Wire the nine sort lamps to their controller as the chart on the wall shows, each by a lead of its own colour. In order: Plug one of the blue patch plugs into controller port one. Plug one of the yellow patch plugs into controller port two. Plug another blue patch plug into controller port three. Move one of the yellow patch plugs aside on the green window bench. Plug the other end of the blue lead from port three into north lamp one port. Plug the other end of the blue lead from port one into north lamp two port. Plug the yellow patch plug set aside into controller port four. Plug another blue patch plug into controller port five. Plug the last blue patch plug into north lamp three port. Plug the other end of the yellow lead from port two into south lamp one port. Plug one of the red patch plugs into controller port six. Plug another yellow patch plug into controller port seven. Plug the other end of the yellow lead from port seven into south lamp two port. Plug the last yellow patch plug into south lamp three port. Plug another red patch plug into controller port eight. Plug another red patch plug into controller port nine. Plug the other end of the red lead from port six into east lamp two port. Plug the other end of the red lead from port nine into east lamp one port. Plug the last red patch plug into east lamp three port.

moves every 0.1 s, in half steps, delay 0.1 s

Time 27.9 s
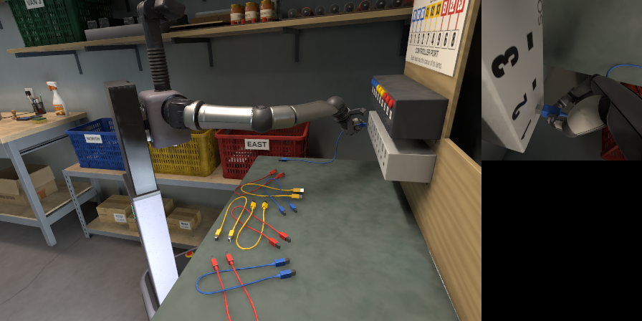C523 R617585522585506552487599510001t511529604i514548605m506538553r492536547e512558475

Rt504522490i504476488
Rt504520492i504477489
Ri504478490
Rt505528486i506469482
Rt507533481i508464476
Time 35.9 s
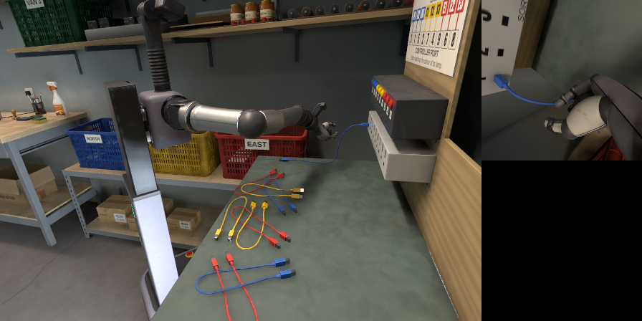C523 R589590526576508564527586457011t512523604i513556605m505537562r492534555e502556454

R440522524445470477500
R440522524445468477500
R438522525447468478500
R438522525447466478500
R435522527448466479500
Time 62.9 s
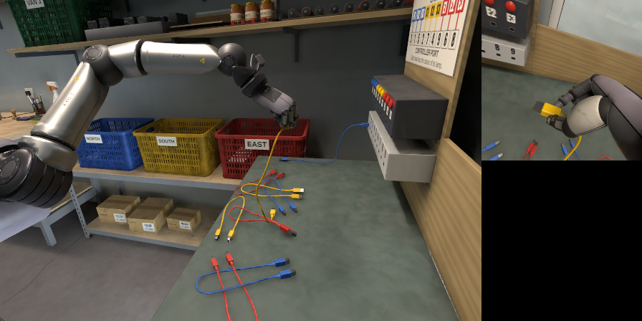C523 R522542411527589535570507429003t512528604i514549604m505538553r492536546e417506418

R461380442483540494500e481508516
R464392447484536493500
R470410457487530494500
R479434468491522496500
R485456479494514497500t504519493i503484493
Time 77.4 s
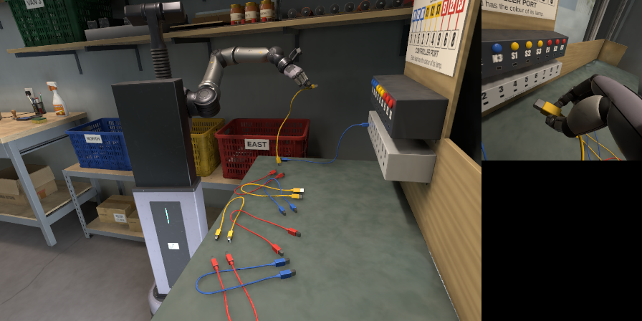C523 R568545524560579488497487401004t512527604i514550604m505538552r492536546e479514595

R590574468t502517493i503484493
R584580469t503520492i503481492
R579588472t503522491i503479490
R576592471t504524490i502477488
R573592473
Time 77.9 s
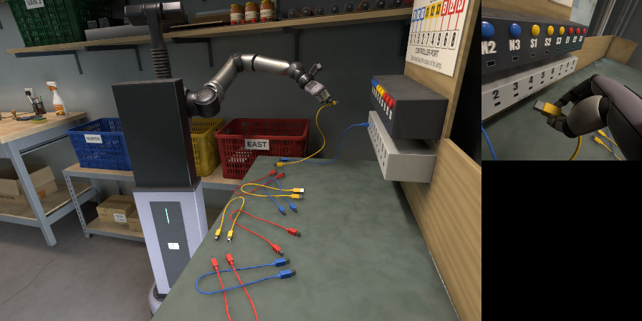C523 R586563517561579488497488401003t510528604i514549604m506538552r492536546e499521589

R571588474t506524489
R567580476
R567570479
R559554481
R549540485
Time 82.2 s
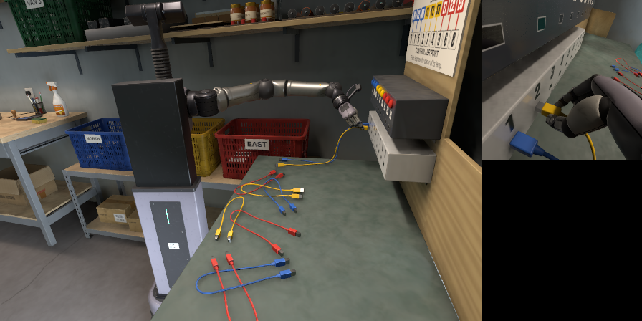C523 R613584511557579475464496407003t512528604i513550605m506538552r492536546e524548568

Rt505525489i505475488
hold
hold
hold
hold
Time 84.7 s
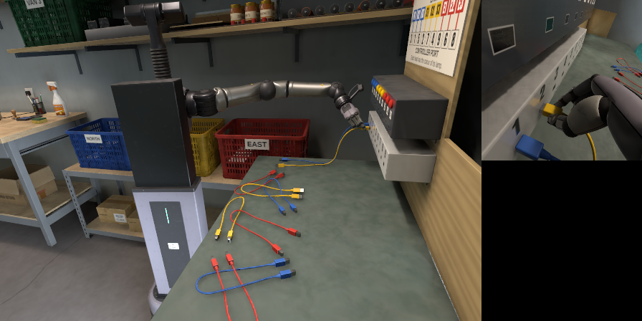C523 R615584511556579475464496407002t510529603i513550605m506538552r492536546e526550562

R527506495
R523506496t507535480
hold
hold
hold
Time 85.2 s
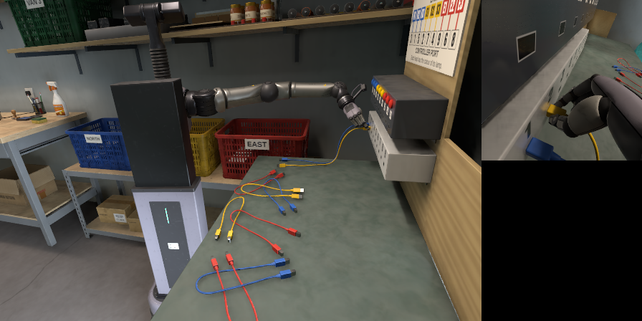C523 R618584510556579475464496407001t508530603i513550605m506538552r492536546e528551557

hold
Rt508527488i506471485
R508506498t503510497i502489496
R504504500t500499500i500501500
R500502500t501498500i500502500
R496498500t501497500i500502500
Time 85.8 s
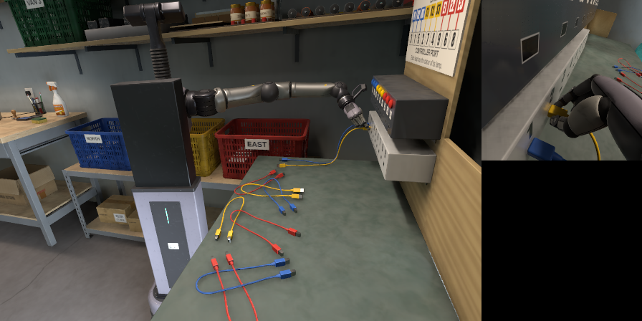C523 R619584510556579475464496407004t507529603i513552605m506538552r492536546e528550558

R488492503t500497500i500503500
R478486506t500497500
R468480509i500501500
R454476516t502498501m500499503r500499503
R440474520t503498501m500499506r500499504
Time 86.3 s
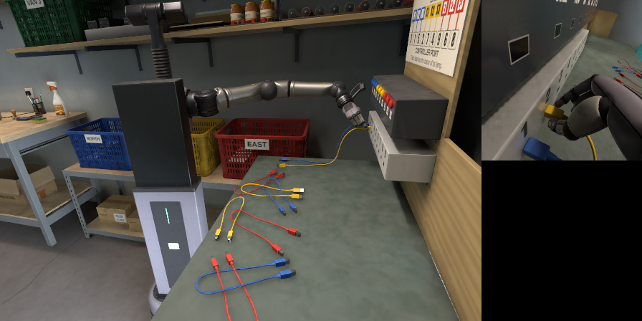C523 R615582511557579475465496407009t507525603i513555605m506538552r492536546e525547567

R421480519499506503500t504498501m500498506r500500505
R408488513499512505500m500498504r500499505
R398506497496522509500i500501500m500500504r500499504
R396524478493530511500t502500500r500499504
R397542456491538512500m500501503
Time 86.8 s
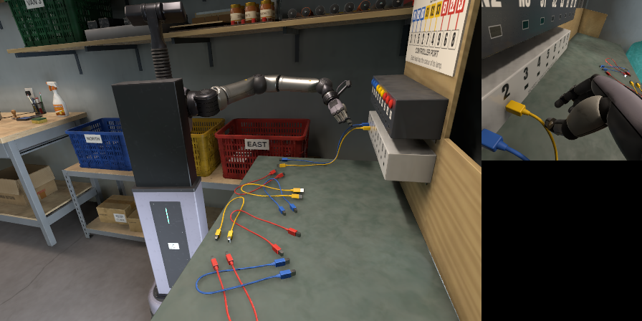C523 R598580513552580471458494409010t511523604i513556605m506535560r492534553e516544581

R399554439489540513500
R400562429490542511500
R400564425489542509500
R400562422488542503500
R401560419488540500500
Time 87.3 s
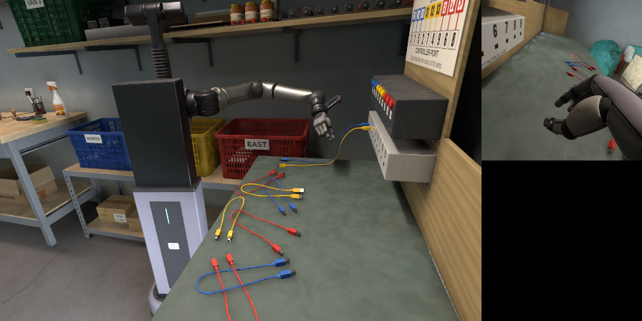C523 R577592499535580452435484426010t513523604i513556605m506536562r492534555e516553583

R402558416488538495500
R402556416489538490500
R401556415489536486500
R401554415492536482500
R400552413492536479500
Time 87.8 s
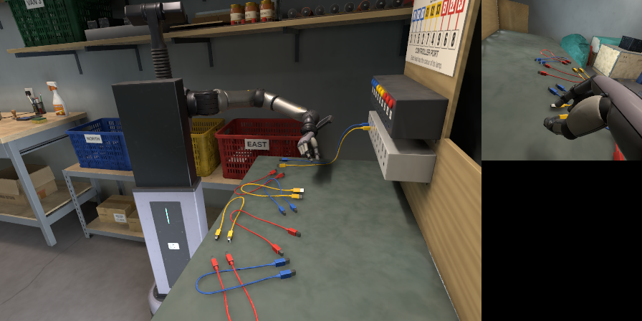C523 R556605481524574437416483448010t513523604i513556605m506536562r492534555e519562578

R402552414494534478500
R409548421494532478500
R420542431497528479500
R440530450497522483500
R458520464499514487500
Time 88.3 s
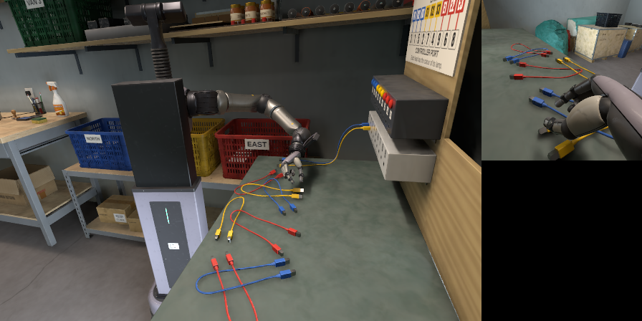C523 R537615464519568429405496470010t513523604i513556605m506536562r492534555e523566568

R477510481
R489504493
hold
hold
R498498501
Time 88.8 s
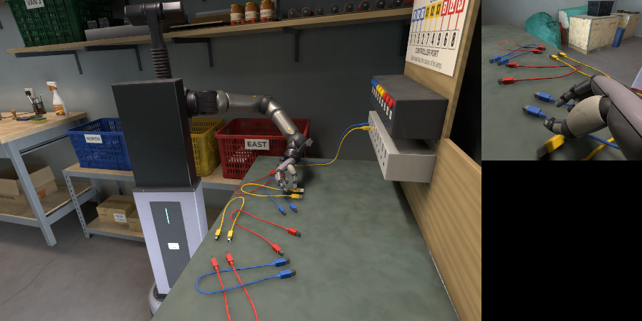C523 R533617460519567428403500474010t513523604i513556605m506536562r492534555e524566566

hold
R498500497t500496500i500503500
R498504492
R496512481500502500500
R495522468
R493530457
R494534455
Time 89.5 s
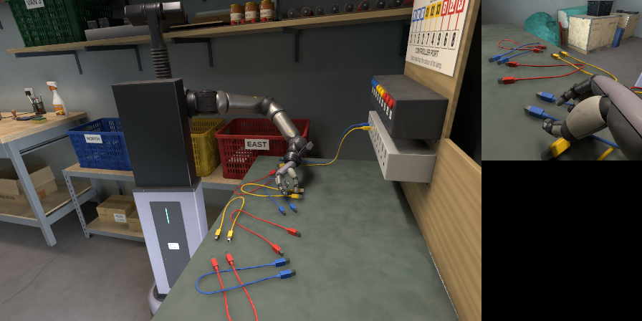C523 R532620456518567428403500475016t513519604i513559605m506536562r492534555e525567563

R497534460
R501530469
R499524479
R500516488
R499510494
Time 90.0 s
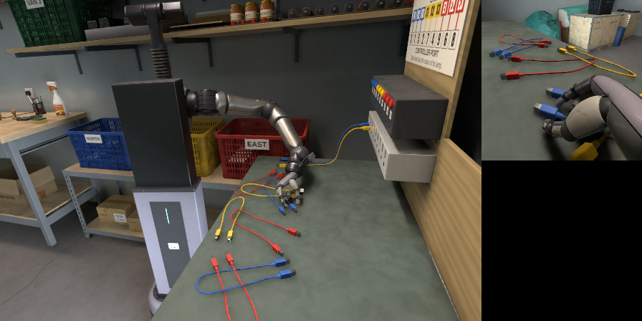C523 R532627449518567428403500475016t513519604i513559605m506536562r492534555e527570553

hold
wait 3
Ri499500500
Rt499508500i500491500
Rt499506500i500493499
Rt501513497i502486496m500500499r500500498
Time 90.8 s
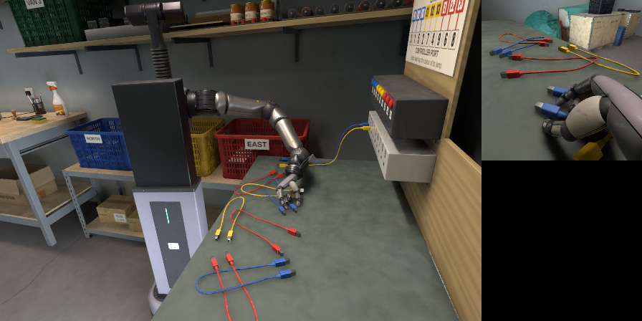C523 R532628448519567428403500475012t513522604i513556606m506536562r492534555e527570552

Rt502523492i504478491m500500497
Rt502526489i504476489r500500497
Rt501516494i501485494m500500497
Rt501508498i496494498m500500497r500500498
Ri498492497r500500498
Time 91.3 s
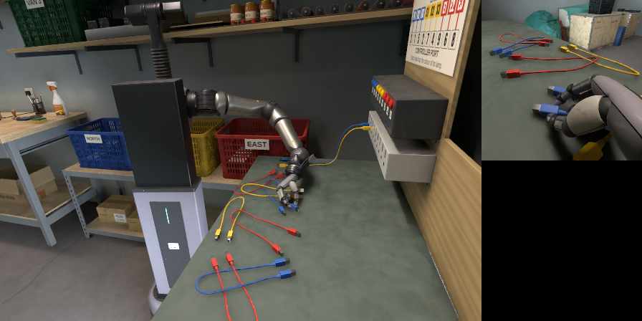C523 R532628448519567428403500475001t513529603i516548604m506536559r492534552e527570552

R498498501t501509497i499491497m500500497r500500498
R500494500t501510497i500490497r500500498
R500480500
R498458501m500500498r500500498
R497442502
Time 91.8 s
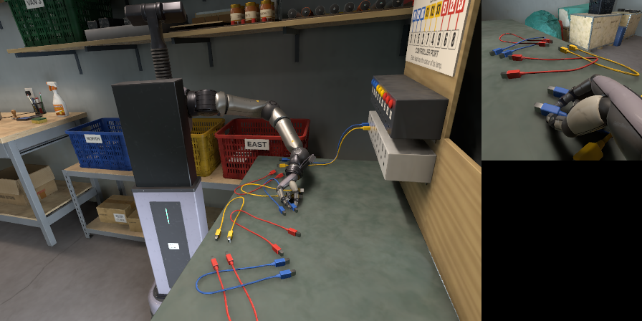C523 R532626448518567428403500475002t513528604i513549605m506536555r492534550e527569553

R498438501
R498450501m500501499r500501498
hold
hold
hold
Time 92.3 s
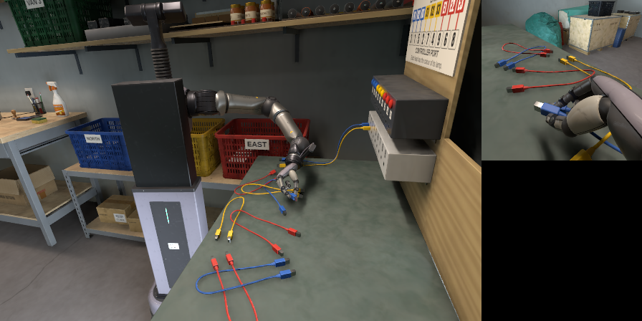C523 R532617448519567428403500475002t513528604i513549605m506537553r492535547e527566555

hold
hold
hold
hold
R507498500500496500500
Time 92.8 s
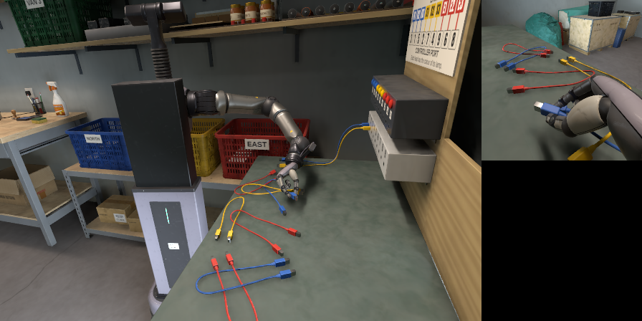C523 R532617448519567428403500475002t513528604i513549605m506537553r492535547e527566555

R519498496500492500500
R540500488500484500500
R555500483500478500500
R569502480500474500500
R574500479499470498500
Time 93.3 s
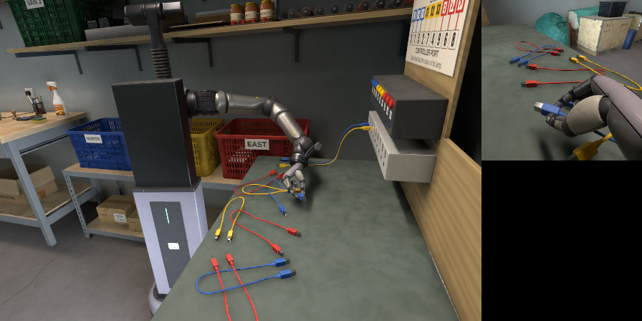C523 R541617446526567431407500464002t513528604i513549605m506537553r492535547e528566553

R573500489499466498500
R569498506499462498500
R561494529500460500500
R556490548500456500500
R547486560500456500500
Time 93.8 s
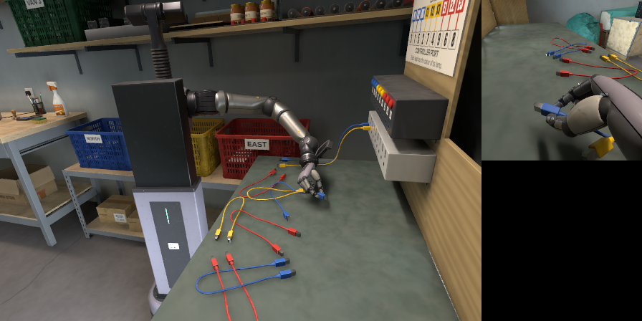C523 R556617448544567440420500440002t513528604i513549605m506537553r492535547e528564554

R543482568500456500500
R531472572499458498500
R520462577499462498500
R509452578499468498500
R501450576500474500500
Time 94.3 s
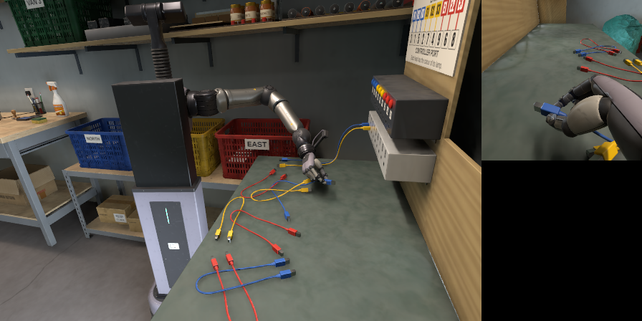C523 R564611464560567456441500420002t513528604i513549605m506537553r492535547e525551565

R497456562500480500500
R496468544500486500500
R498482524
hold
R499496503
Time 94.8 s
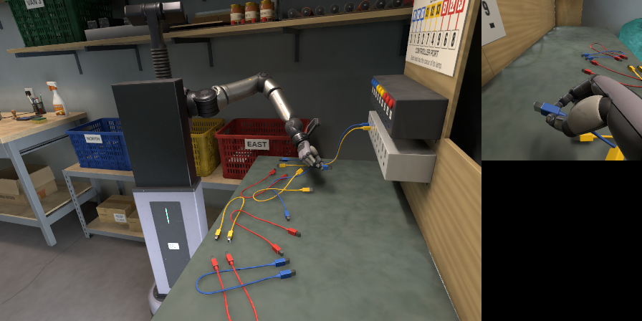C523 R564605473564567462449500414002t513528604i513549605m506537553r492535547e522541570

hold
hold
hold
hold
hold
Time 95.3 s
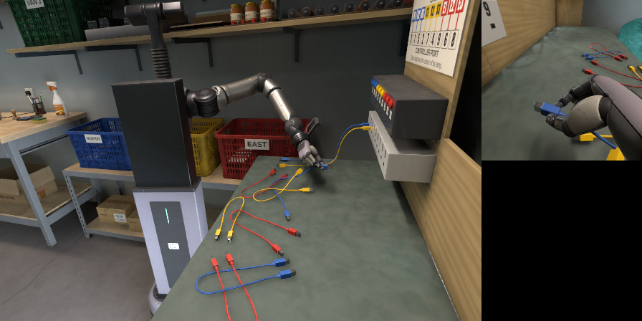C523 R564605473564567462449500414002t513528604i513549605m506537553r492535547e522541571

hold
hold
hold
hold
hold
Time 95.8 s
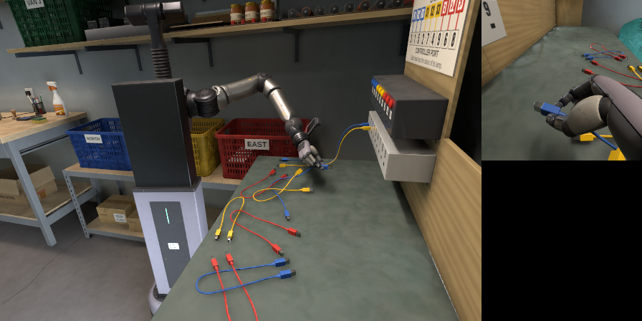C523 R564605473564567462449500414002t513528604i513549605m506537553r492535547e522541571

hold
hold
hold
hold
hold
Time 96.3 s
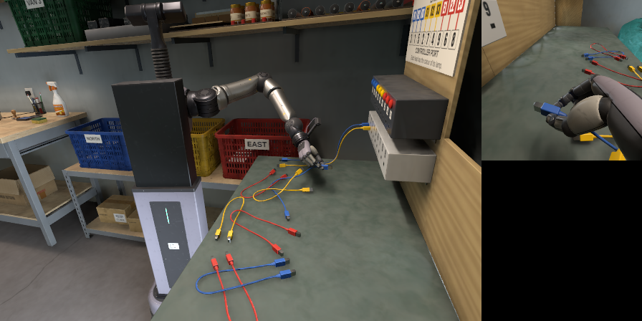C523 R564605473564567462449500414002t513528604i513549605m506537553r492535547e522541571

hold
hold
hold
R500496512500498500500
R502496527500494500500
R506492550500490500500
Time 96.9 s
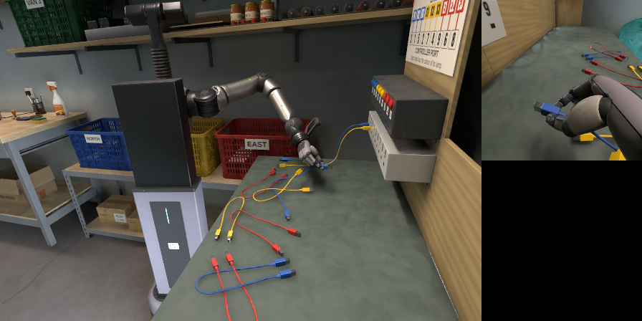C523 R564605474564567462449500414002t513528604i513549605m506537553r492535547e521541572

R510490571500488500500
R513486588500484500500
R513482597500482500500
R508472600500482500500
R503460598500484500500
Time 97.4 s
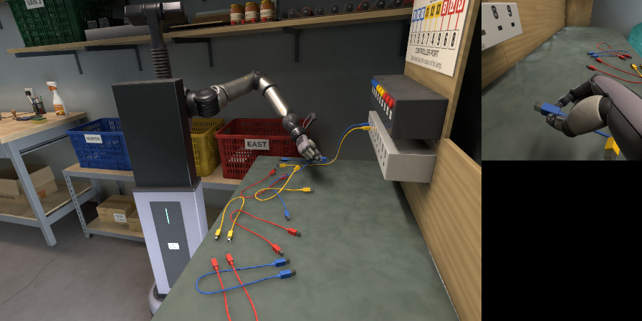C523 R567602490568567469459500409002t513528604i513549605m506537553r492535547e512538584

R493446595500484500500
R487436592500486500500
R484432586502486499500
R484436579500488500500t502512496i502489495m500501499r500501500
R487448564500490500500t503515495i503486494
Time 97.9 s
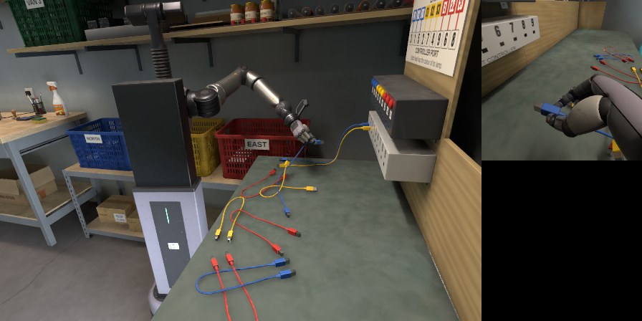C523 R565591510571567477469500405002t513528604i513549605m506537553r492535547e495532596

R490464546500492500500t502512497i502489496
R494478525t502510497i501490497
hold
hold
Ri502489496
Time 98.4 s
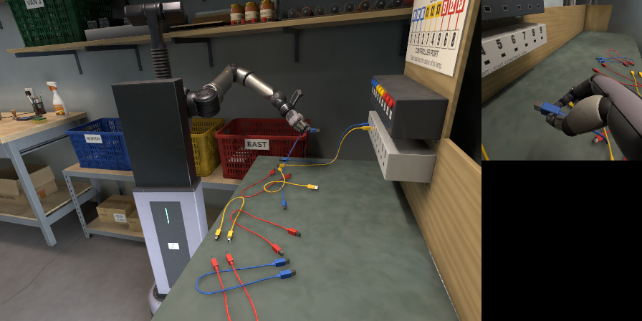C523 R564585517572567480473500404002t513529604i513550605m506538552r492536547e489531599

hold
hold
hold
hold
hold
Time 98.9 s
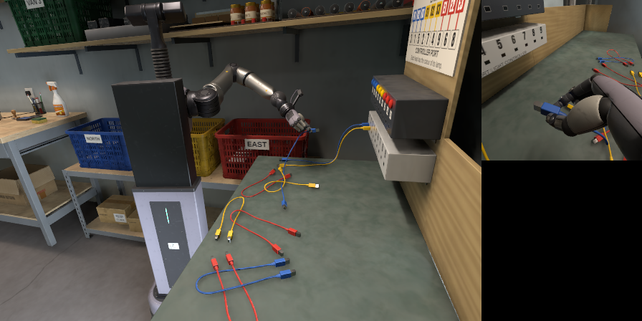C523 R564585517572567480473500404002t513529604i513549605m506538552r492536547e489531599

hold
hold
hold
hold
hold
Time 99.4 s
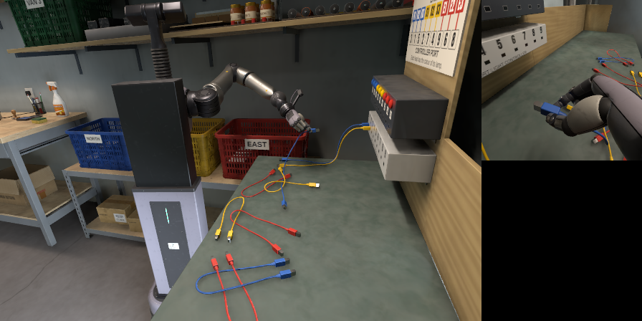C523 R564585517572567480473500404002t513529604i513549605m506538552r492536547e489531599

hold
hold
R506496499502502499500
R514494496505504497500
R525492495512510493500
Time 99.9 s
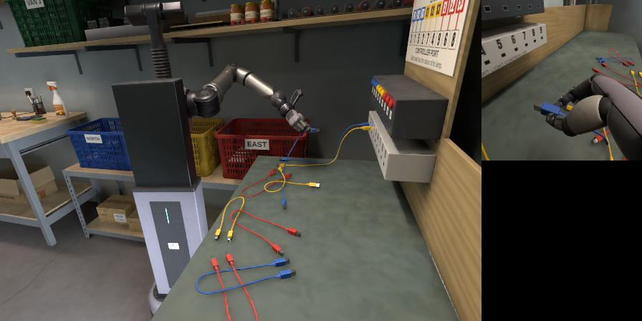C523 R564585517572567480473501404002t513529604i513549605m506538552r492536547e490531599

R528490493521516488500
R531490493531524482500
R528490493540530477500
R525492495544532472500
R520492495545534471500
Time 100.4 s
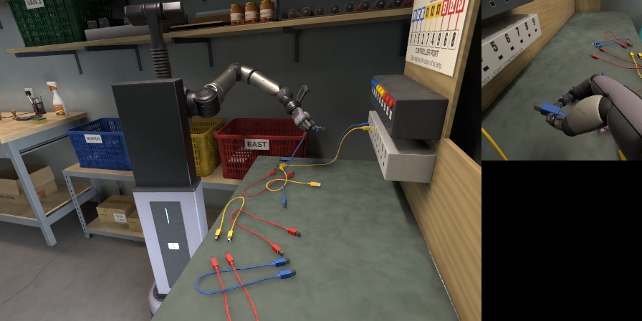C523 R571583516576562481460522411002t513529604i513549605m506538552r492536547e495528595

R519494496544534469500e522464466
R519494496546534468500e519462465
R519494496545534466500e517460462
R520494495546532464500e516462460
R522494494545530462500e514460457
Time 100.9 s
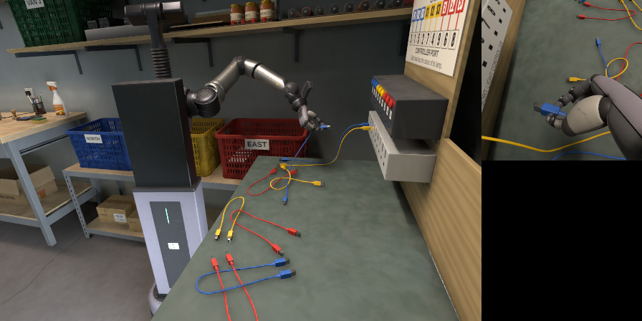C523 R576582515585549480450559436002t513529604i513549605m506538552r492536547e499520587

R525492495544528460500e513454451
R525494495542526461500e512446442
R525494495539522460500
R523494496536518462500t501511497i502488496
R523492496531512466500e500428391
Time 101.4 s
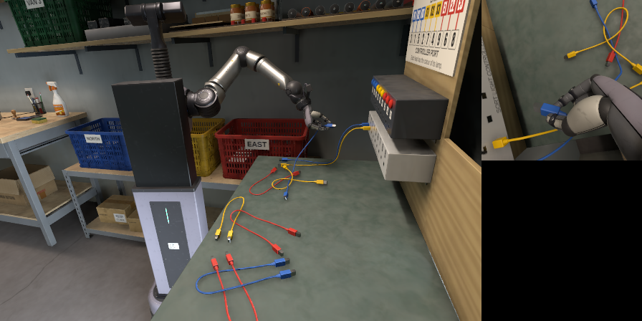C523 R582580514592531476463587468002t513529604i514549605m506538552r492536547e501508574

R519494496524508474500
R515498494518504480500e507484456
R514500492517498481500e519526517
R517500490517492478500e529550548
R520502486518484475500
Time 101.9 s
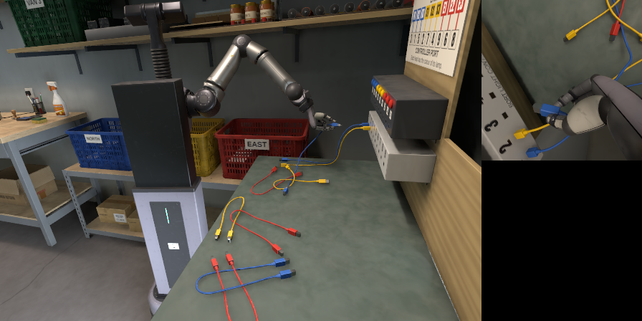C523 R586580512595518476478596486002t512529604i514549605m506538552r492536547e503505566

R518506475521476476500
R515512463520466479500
R513516460518458483500
R515518459516452488500t502512496
R521518462515452494500t502514496i502486495
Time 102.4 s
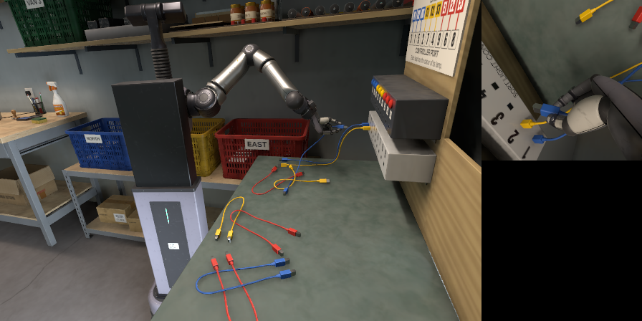C523 R590582507600506499494600497002t512529604i514549605m506538552r492536547e514513559

R531516470512458497500t502512496i501488495
R542514480509468499500t502515495i502485494e541546443
R549508492504480500500t502512496i501487495
R551504500
R544500504
